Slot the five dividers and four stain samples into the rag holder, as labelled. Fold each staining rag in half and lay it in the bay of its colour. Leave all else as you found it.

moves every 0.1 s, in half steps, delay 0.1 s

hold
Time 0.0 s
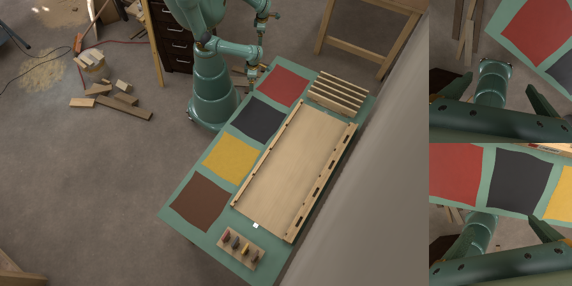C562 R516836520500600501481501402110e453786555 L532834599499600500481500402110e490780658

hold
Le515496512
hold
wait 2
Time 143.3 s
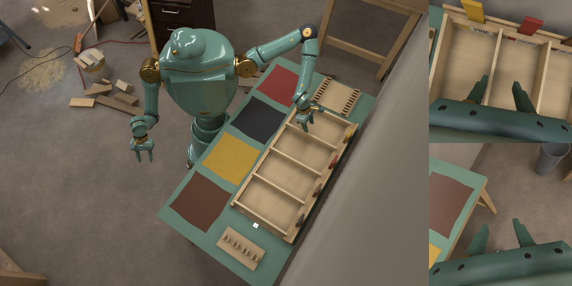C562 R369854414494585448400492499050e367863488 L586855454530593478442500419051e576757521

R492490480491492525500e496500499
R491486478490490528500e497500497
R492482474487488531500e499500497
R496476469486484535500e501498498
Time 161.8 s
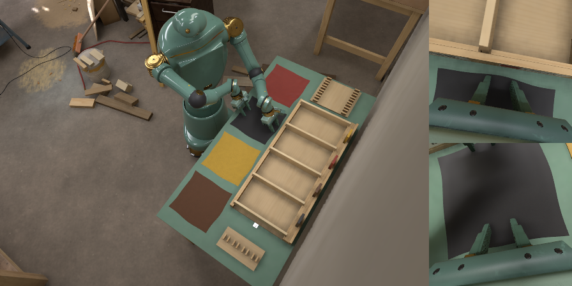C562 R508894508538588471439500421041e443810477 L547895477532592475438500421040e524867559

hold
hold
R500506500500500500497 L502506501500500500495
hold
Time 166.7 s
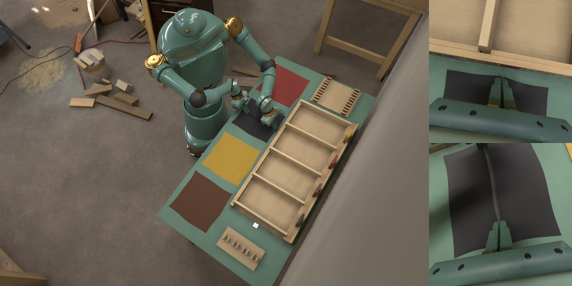C562 R508894507538587470438499421002e444810478 L547895477532591475438500421002e545851561

Le534450495
R500498500 L502498501
R502490501 L502490501
R502480501 L502480501
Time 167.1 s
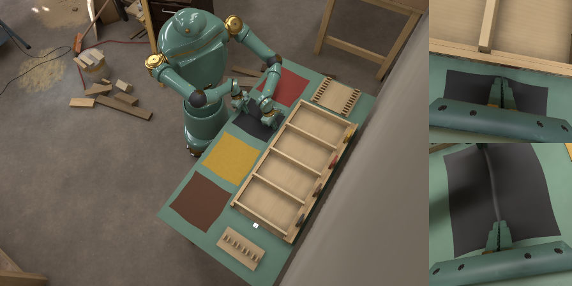C562 R508894507538588470438499421002e444809478 L547895477532592475438500421002e550844560

R499472502 L500472500
R497468501 L498468499
R498466499 L498466499
R500466500 L500464500
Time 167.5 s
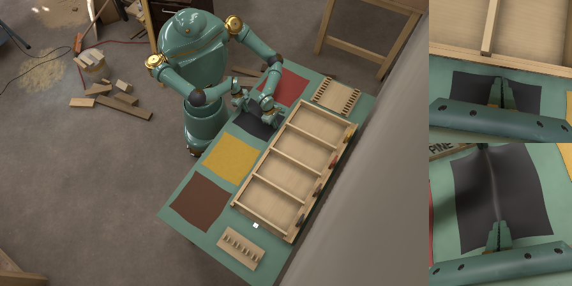C562 R508889507538588470439500421002e443806477 L547890477532592475438500421002e551843560

R499464502 L499464502
R499464502 L499464502
R500464500 L500464500
R500466500 L500464500
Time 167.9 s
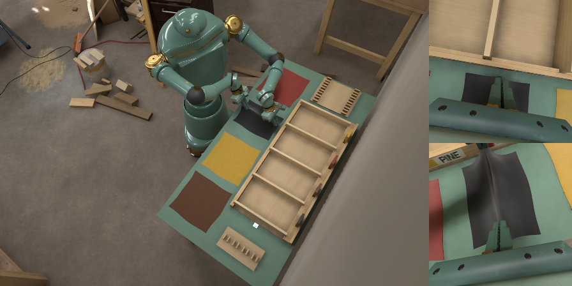C562 R508881507538588470438500421002e442801476 L547882477532591475438500421002e552840559

R499464502 L500464500
R499464502 L500464500
R500464500 L500464500
R500466500 L499464502
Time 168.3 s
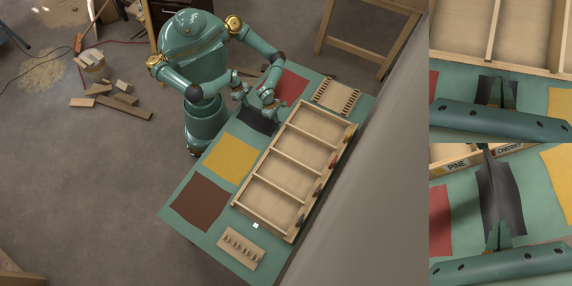C562 R508872508538588470438500421002e441794476 L547874477532591475438500421002e554835558

R500466500 L499466502
R499464502 L500464500
R499464502 L500464500
R500464500 L498464499
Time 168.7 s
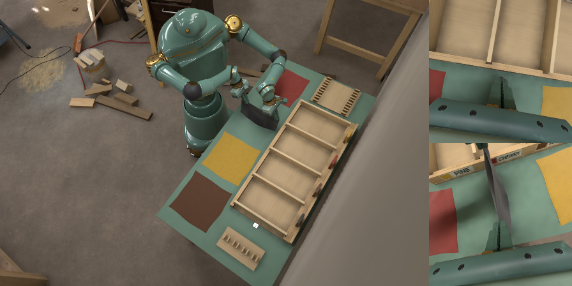C562 R508865508538588470439499421002e440789476 L547866477532591475438500421002e555831557

R500464500 L499466502e508472494
R500464500 L500464500e510466495
R500464500 L500464500e508468496
R500464500 L497464501e504474495
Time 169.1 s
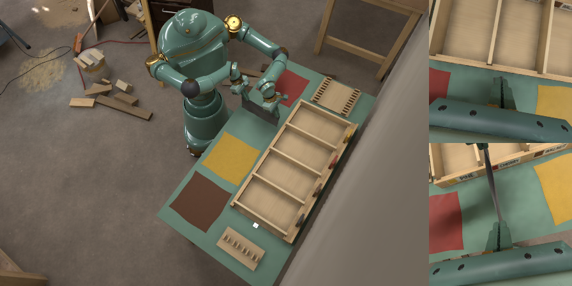C562 R508857507538588470438499421002e438784476 L547859477532591475438500421002e557825556

R499466502 L497466501
R499470502 L500468500
R499474502 L500474500
R500482500 L499482502
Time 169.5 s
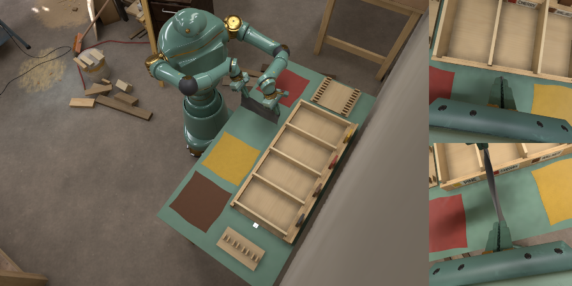C562 R508851507538588470439499421002e437780477 L547852477532591475438500421002e557821555

R500488500 L499488502
hold
hold
L498498499
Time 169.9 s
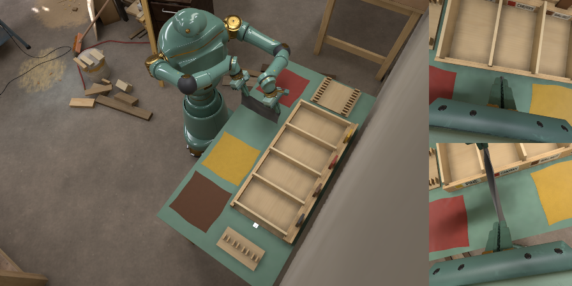C562 R508849507538588470438499421002e436779477 L547850477532592475438500421002e557820555

hold
hold
L499500502 B500499500
B502498500
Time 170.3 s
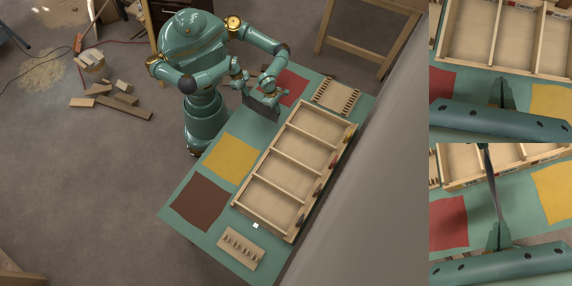C562 R508849507538588470438499421002e436779477 L547849477532592475438500421002e557819554

B504497500
B505495500
R498498499 B507494500
B509492500
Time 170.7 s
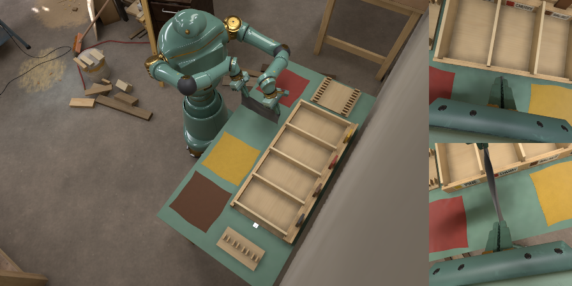C562 R508849505537588470438499421002e436779474 L547850475532592475438500421002e557820551

B510491500
B512490500
B514488500
B515487500
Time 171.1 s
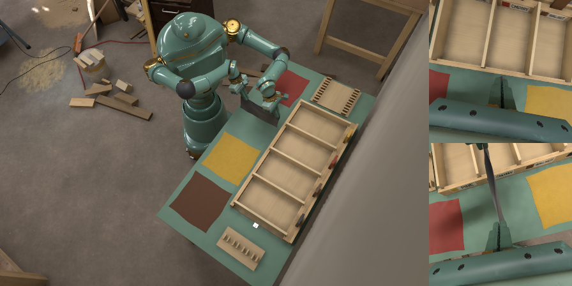C562 R506848499538588470438499421002e434779467 L545850469532592475438500421002e555819545

B516486500
B517484500
B519483500
B520483500
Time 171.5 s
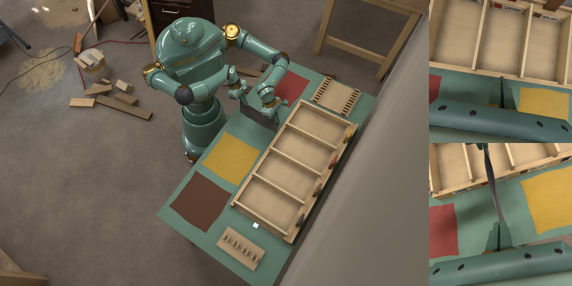C562 R505848490538588470438499421002e432779457 L544850459532592475438500421002e553819535

R500500500 B521482500
B522481500
B523480499
B524479499
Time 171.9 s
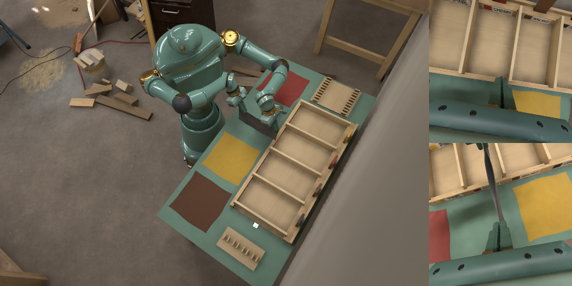C562 R502848478538588470438499421002e430779445 L542850447532592475438500421002e551819523

B524478500
B525478500
B526478500
B525478500
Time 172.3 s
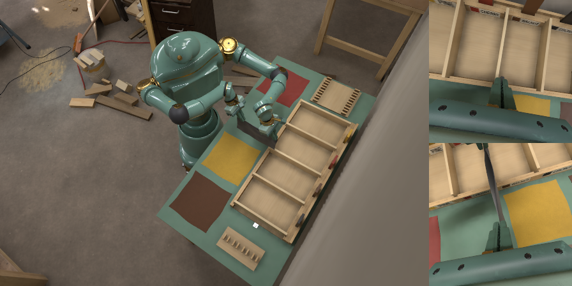C562 R500848463538588470438499421002e428779431 L539849433532591475438500421002e549819509

B526477500
B526477500
B526477500
B526477500
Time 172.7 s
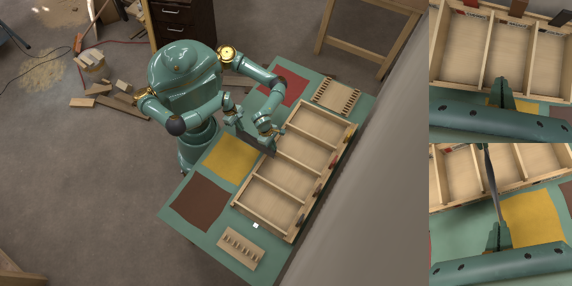C562 R497848449538588470438499421002e425779416 L536850418532592475438500421002e546819494

B526477500
B525478500
B525478500
B525479500
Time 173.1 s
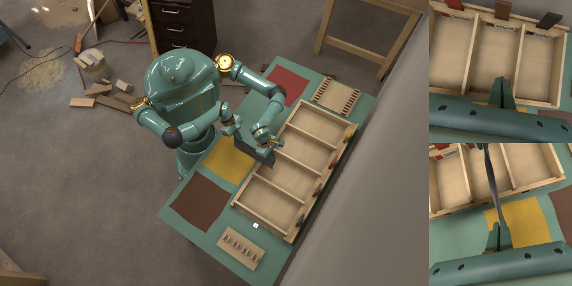C562 R494848436538588470438499421002e423779405 L533850405532592475438500421002e544819483

B524479500
B523479500
B522480500
B522482499
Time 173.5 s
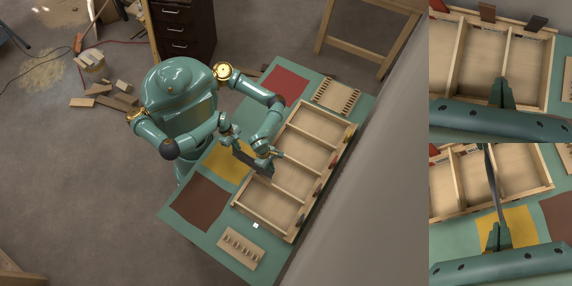C562 R492849421538588470438499421002e419779389 L531850390532592475438500421002e541819466

B521482500
B519483500
B518484500
B517485500
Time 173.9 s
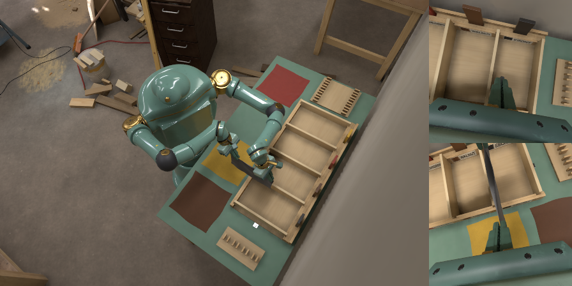C562 R490849409537588470438499421002e417779378 L528850379532592475438500421002e539819455

B516486500
B514488500
B513489500
B511490500
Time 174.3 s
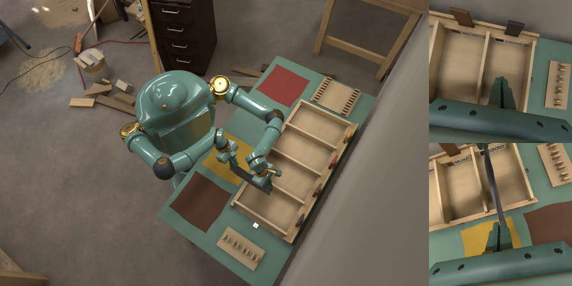C562 R488849401538588470438499421002e416779369 L527850370532592475438500421002e537819447

B509491500
B508493500
B507495500
B505496500
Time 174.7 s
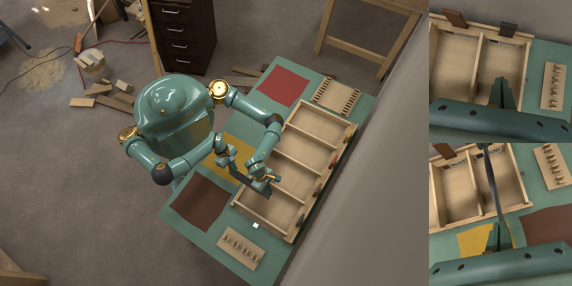C562 R487848395538588470438499421002e415779365 L526850365532592475438500421002e536819442

B503497500
hold
hold
hold
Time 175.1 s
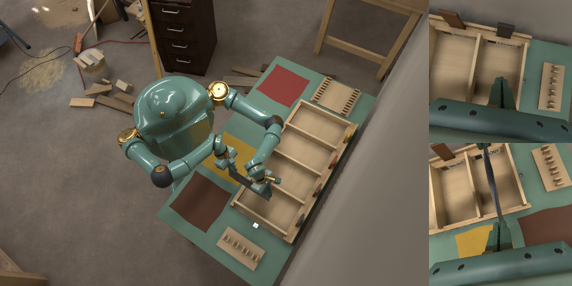C562 R487848394538588470438499421002e415779364 L526850364532592475438500421002e536819441

hold
hold
hold
hold
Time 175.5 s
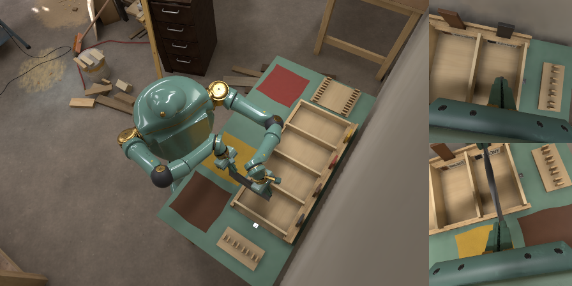C562 R487848394538588470438499421002e415779364 L526850364532592475438500421002e536819441

hold
hold
hold
hold
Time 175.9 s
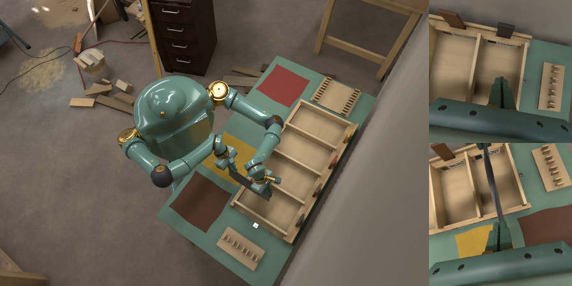C562 R487848394538588470438499421002e415779364 L526850364532592475438500421002e536819441

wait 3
R506498496 L508498496
R516498491503498499500 L515498493497500501500
R526498486503496497500 L525498488497500503500
R534498482504494495500 L535496485495502502500
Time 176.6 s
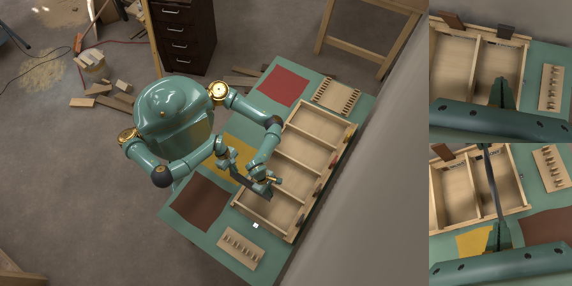C562 R489848393538588471439500421002e415781363 L528850363531592474438499422002e536820441

R541498478506494496500 L542496483492502504500
R544498477506494496500 L548496483492500504500
R545498482506494494500 L550498485494500504500
R546498484505494493500 L547498487492502504500
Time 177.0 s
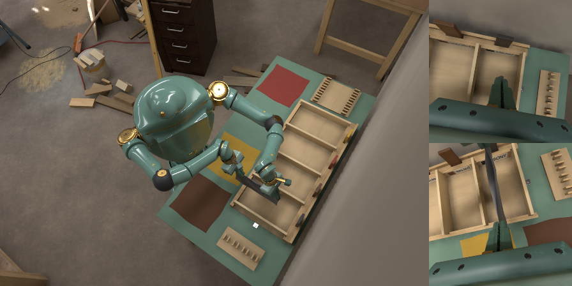C562 R497848389541588476442505419002e415785362 L536849359528591471438494422002e536821442

R545498486505494493500 L546496490492502504500
R542498489506492494500 L544496494492500504500
R541498493506492494500 L544498496492500504500
R540500495506494496500 L544500496494500504500
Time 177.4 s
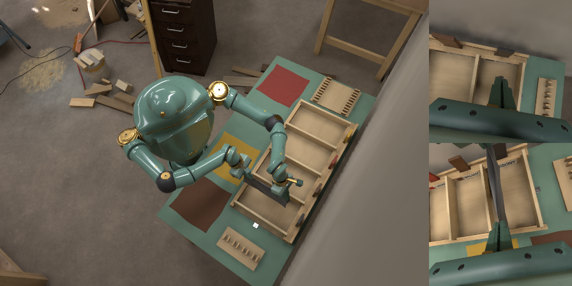C562 R508848385546587483447511416002e418792362 L547849357524591466437488423002e537822444

R543508498506494496500 L544506501495500502500
R544514502504496495500 L545514505
R537524511504498495500 L537524509
R526530516503498497500 L528528512
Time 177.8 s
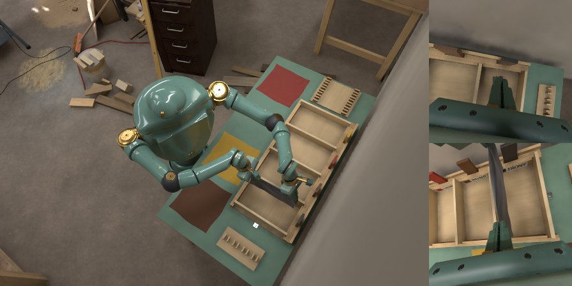C562 R517850385549586488450516415002e423798366 L557851357523590463437485424002e538824446

R514534513 L516532514
R507534511 L509532511
R504526508 L504528508499502502500
R501520504 L502520505
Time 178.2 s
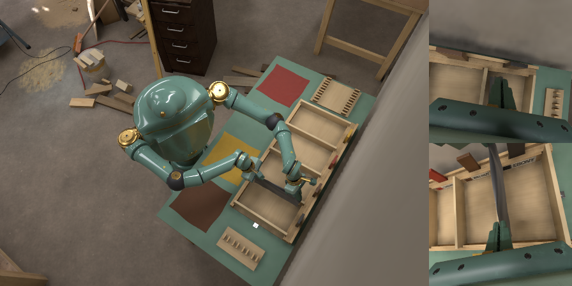C562 R520857387549586489451517415002e425802368 L560858359523590463437485424002e538826448

R499510502 L501510504500500500500
hold
hold
hold
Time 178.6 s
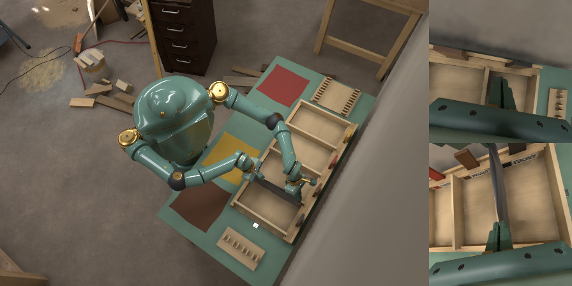C562 R520860388550586489451517415002e425804368 L561861360522590463437484424002e538828450

hold
L498500499
hold
hold
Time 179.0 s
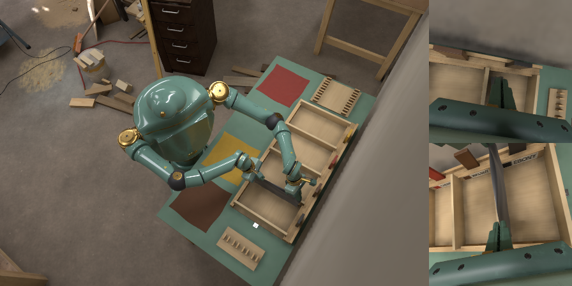C562 R520860388550586489451517415002e425804368 L561861359522590463437484424002e538828449

hold
hold
hold
hold
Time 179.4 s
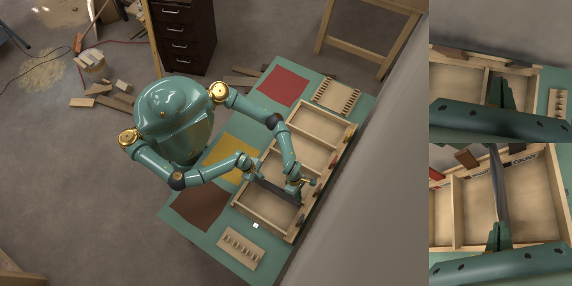C562 R520860388550586489451517415002e425804368 L561861359522590463437484424002e538828449

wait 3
R499500502
R499504502 L499502502
R498508499 L498508499
R497514497 L497514497
